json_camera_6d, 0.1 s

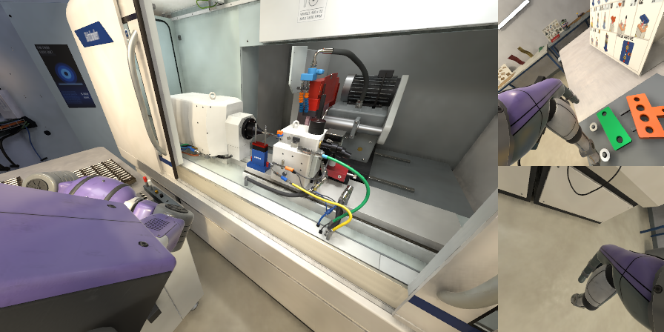R 329 838 194, -32 93 15, 90 25 34, 13, tips 14 27 125, 15 67 125, 6 43 74, -10 40 66. L -544 251 432, -1 86 51, 61 -40 69, 68, tips 15 10 123, 15 -103 125, 7 -44 74, -10 -40 66. Base. Head 37 31. Camera 1456, 0 -85 -52
{"right": {"position": [0.329, 0.838, 0.194], "rotation": [-0.282, -0.250, 0.926, 0.904, 0.252, 0.344], "gripper": 0.013, "thumb": [0.014, 0.027, 0.125], "index": [0.015, 0.067, 0.125], "middle": [0.006, 0.043, 0.074], "ring": [-0.010, 0.040, 0.066]}, "left": {"position": [-0.544, 0.251, 0.432], "rotation": [-0.795, -0.320, 0.515, 0.606, -0.400, 0.688], "gripper": 0.068, "thumb": [0.015, 0.010, 0.123], "index": [0.015, -0.103, 0.125], "middle": [0.007, -0.044, 0.074], "ring": [-0.010, -0.040, 0.066]}, "base": [0.000, 0.000, 0.000], "head": [0.649, 0.549]}

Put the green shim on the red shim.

{"right": {"position": [0.329, 0.838, 0.194], "rotation": [-0.283, -0.250, 0.926, 0.904, 0.252, 0.344], "gripper": 0.013, "thumb": [0.015, 0.028, 0.124], "index": [0.015, 0.066, 0.125], "middle": [0.006, 0.043, 0.074], "ring": [-0.010, 0.040, 0.066]}, "left": {"position": [-0.545, 0.256, 0.430], "rotation": [-0.802, -0.313, 0.509, 0.597, -0.396, 0.697], "gripper": 0.068, "thumb": [0.015, 0.010, 0.124], "index": [0.015, -0.103, 0.125], "middle": [0.007, -0.044, 0.074], "ring": [-0.010, -0.041, 0.065]}, "base": [0.000, 0.000, 0.000], "head": [0.649, 0.549]}
